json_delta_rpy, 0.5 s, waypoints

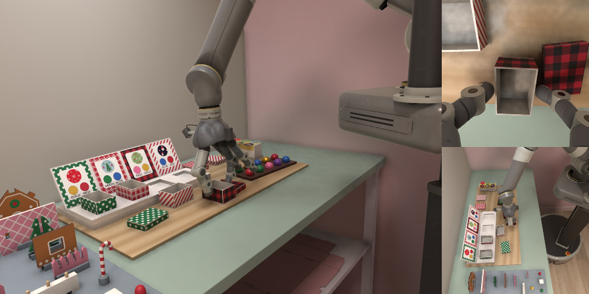R 361 381 53, -6 -4 -100, 52 -86 0, 56, tips 0 -41 176, 30 125 157, 0 38 178, -30 124 158. Base. Camera -497 637 371, 93 -29 -24, -31 -95 -5

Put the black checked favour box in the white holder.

{"arm": {"position": {"x": -0.1, "y": 0.0, "z": 0.0}, "grip": 0.22, "thumb": {"thumb_x": 0.0, "thumb_y": 5.9, "thumb_z": 0.0}, "index": {"index_x": 0.0, "index_y": -0.2, "index_z": 0.6}, "middle": {"middle_x": 0.0, "middle_y": -6.8, "middle_z": -0.1}, "ring": {"ring_x": 0.0, "ring_y": 1.0, "ring_z": -1.0}}}
